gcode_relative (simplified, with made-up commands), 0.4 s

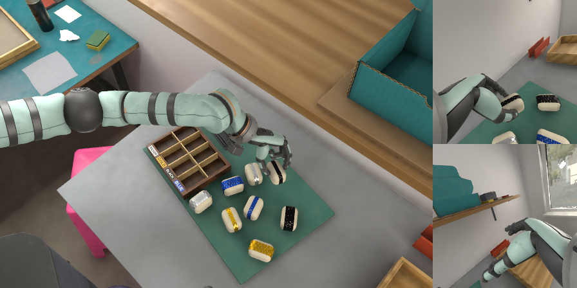R 451 -255 400, 69 56 -45, 67 -73 12, 81, tips 13 -10 103, 18 89 104, 3 90 105. L 678 27 102, -4 -43 -90, -100 9 0, 18, tips 12 -18 104, 13 -60 105, 6 -37 58. Base. Camera 406 -331 863, 20 52 -83, 90 -43 -6

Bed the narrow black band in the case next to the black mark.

T2 G91 G1 X-41.5 Y35.1 Z-0.3 A0.3 B0.1 C-15.9 S2.7
